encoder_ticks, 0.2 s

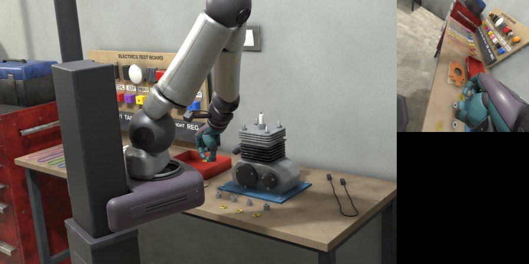R joints 48 36 68 136 8 15 -78, 315 169 932, 0 1 -100, 13 99 1, 7, tips 18 30 107, 18 61 109, 7 44 64, -10 42 57, -22 41 52. Torso joints 696. Base. Camera -523 -1169 1451, 50 82 -26, 84 -54 -7
2599,2457,2826,3597,2134,2224,1159,7,18,30,107,18,61,109,7,44,64,-10,42,57,-22,41,52,696,0,0,2048

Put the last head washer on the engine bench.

2453,2609,2634,3599,2059,2055,1118,0,17,33,105,19,56,106,7,44,64,-10,43,57,-22,41,52,696,0,0,2048
